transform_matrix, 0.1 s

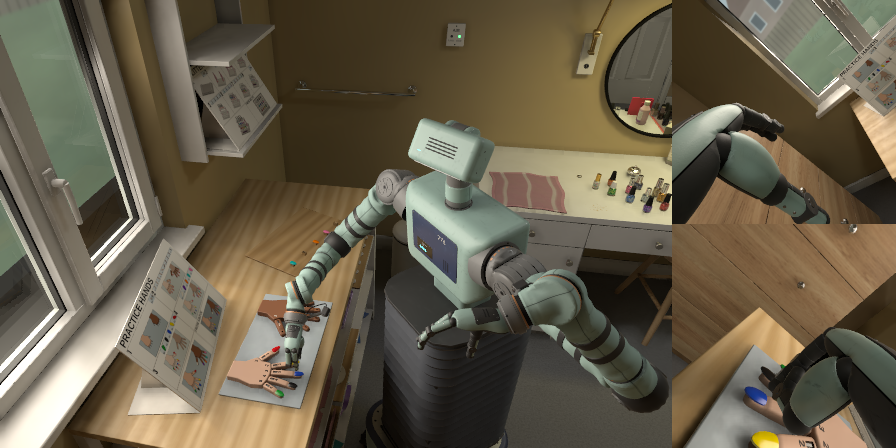R 494 -52 828, 13 28 -95, 66 70 29, 0, tips 18 37 68, 14 41 105, 5 37 63. L 358 364 1249, 38 -18 -91, -82 38 -42, 81, tips 13 10 103, 18 -89 104, 3 -90 105. Base. Camera 783 802 1930, -37 -73 -58, -88 47 -3
right matrix: -0.744 0.656 0.128 0.494 0.662 0.696 0.279 -0.052 0.094 0.292 -0.952 0.828; gripper: 0.000; thumb: 0.018 0.037 0.068; index: 0.014 0.041 0.105; middle: 0.005 0.037 0.063
left matrix: -0.422 -0.823 0.380 0.358 -0.907 0.383 -0.177 0.364 0.000 -0.419 -0.908 1.249; gripper: 0.081; thumb: 0.013 0.010 0.103; index: 0.018 -0.089 0.104; middle: 0.003 -0.090 0.105
base: 0.000 0.000 0.000

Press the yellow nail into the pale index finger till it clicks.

right matrix: -0.745 0.655 0.129 0.493 0.661 0.696 0.279 -0.051 0.093 0.293 -0.952 0.834; thumb: 0.018 0.038 0.068; index: 0.014 0.040 0.105; middle: 0.005 0.036 0.062
left matrix: -0.422 -0.823 0.381 0.355 -0.907 0.384 -0.176 0.364 -0.002 -0.420 -0.908 1.250
